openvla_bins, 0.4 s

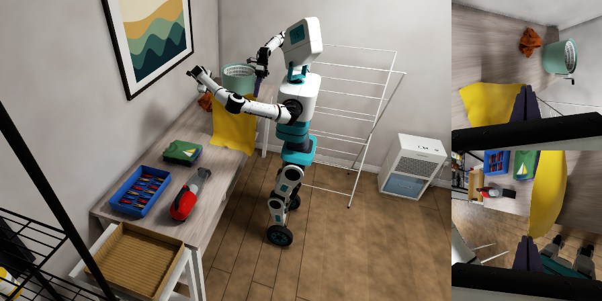R 182 -336 1637, -20 98 9, 26 -3 97, 2. L -91 -382 1706, 24 16 96, 25 -96 10, 2. Base. Camera 1111, 0 -78 -62

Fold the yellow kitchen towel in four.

137 126 157 141 131 124 0 137 126 158 121 127 130 0 128 128 128
